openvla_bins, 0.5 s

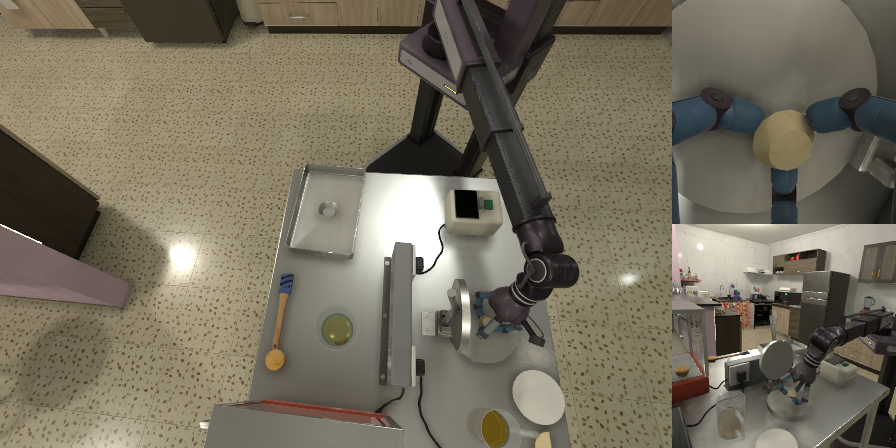R 374 257 835, -21 67 71, -95 -31 0, 32, tips 0 -22 132, 20 12 132, -22 13 132. Camera 922, -7 -44 -89

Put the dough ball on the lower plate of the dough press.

127 133 132 140 139 121 51 128 129 128 128 128 128 129 127 128
